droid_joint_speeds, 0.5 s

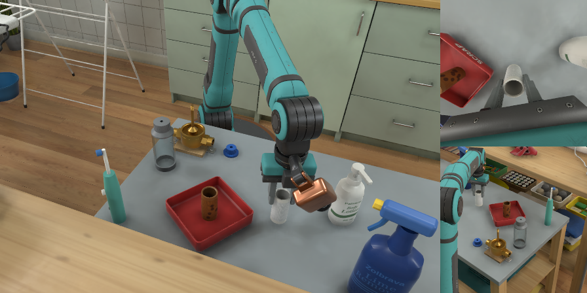R joints -53 12 91 0 76 12, 498 571 94, 0 0 -100, -66 75 0, 39. Camera 1043 818 713, -61 -49 -63, -64 77 2

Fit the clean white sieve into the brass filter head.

[0.14, -0.33, 0.23, -0.01, 0.11, -0.38, 0.68]
